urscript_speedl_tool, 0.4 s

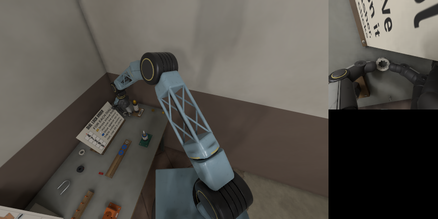R -331 810 642, -8 99 -8, -85 -2 53, 28, tips 0 -28 158, 30 123 159, 0 23 160, -30 123 159. Base. Camera 820, 0 76 65, 100 0 0

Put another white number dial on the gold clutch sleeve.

speedl(in_tool([0.010, 0.003, -0.089, 0.00, 0.00, 0.00]), a=5)
rq_move(234)
set_thumb([0.000, 0.006, -0.001])
set_index([0.000, -0.022, 0.017])
set_middle([0.000, -0.008, -0.002])
set_ring([0.000, -0.022, 0.017])
set_base([0.000, 0.000, 0.000])
